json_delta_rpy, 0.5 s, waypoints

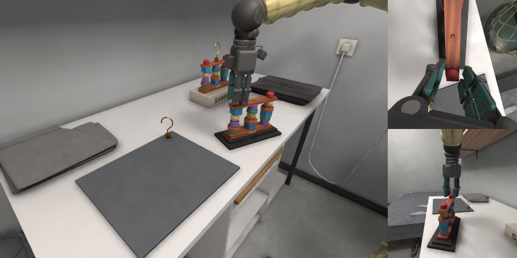R 640 -206 949, -1 0 -100, -62 78 0, 37. Camera 457 412 1204, 41 -75 -52, -87 -49 1

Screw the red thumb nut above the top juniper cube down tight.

{"arm": {"position": {"x": -0.3, "y": 0.1, "z": 0.1}, "rotation": {"roll": 0.1, "pitch": 0.0, "yaw": 7.5}, "grip": 0.11}}
